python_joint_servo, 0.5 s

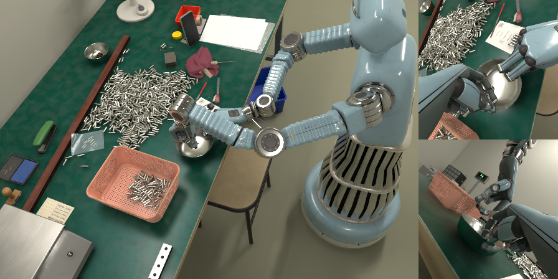R joints 81 17 -81 86 -12 -53 92, 619 251 804, 41 27 -87, 73 48 48, 0, tips 17 77 124, 25 92 126, 7 95 125, -10 64 58, -22 63 51. L joints 77 55 -30 53 70 -97 -29, 649 341 861, -46 35 -82, -65 49 58, 4, tips 16 -76 126, 26 -97 128, 7 -97 127, -10 -63 59, -22 -62 51. Torso joints 253. Camera 213 1018 1996, 28 -51 -81, -93 -35 -10
right.servo_j([1.416, 0.288, -1.418, 1.504, -0.206, -0.926, 1.613])
right.gripper.move(0.000)
right.move_thumb(0.017, 0.077, 0.124)
right.move_index(0.025, 0.092, 0.126)
right.move_middle(0.007, 0.095, 0.125)
right.move_ring(-0.010, 0.064, 0.058)
right.move_little(-0.022, 0.063, 0.051)
left.servo_j([1.342, 0.966, -0.529, 0.927, 1.227, -1.688, -0.511])
left.gripper.move(0.004)
left.move_thumb(0.016, -0.076, 0.126)
left.move_index(0.026, -0.097, 0.128)
left.move_middle(0.007, -0.097, 0.127)
left.move_ring(-0.010, -0.063, 0.059)
left.move_little(-0.022, -0.062, 0.051)
torso.move(0.253)

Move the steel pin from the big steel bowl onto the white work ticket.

right.servo_j([1.416, 0.289, -1.418, 1.505, -0.207, -0.926, 1.613])
right.move_thumb(0.016, 0.078, 0.123)
right.move_index(0.025, 0.090, 0.124)
right.move_middle(0.006, 0.090, 0.123)
right.move_ring(-0.011, 0.065, 0.058)
right.move_little(-0.021, 0.063, 0.051)
left.servo_j([1.386, 0.950, -0.528, 0.867, 1.221, -1.684, -0.530])
left.gripper.move(0.000)
left.move_thumb(0.016, -0.080, 0.124)
left.move_index(0.025, -0.095, 0.127)
left.move_middle(0.007, -0.094, 0.126)
left.move_ring(-0.010, -0.064, 0.058)
left.move_little(-0.021, -0.062, 0.051)
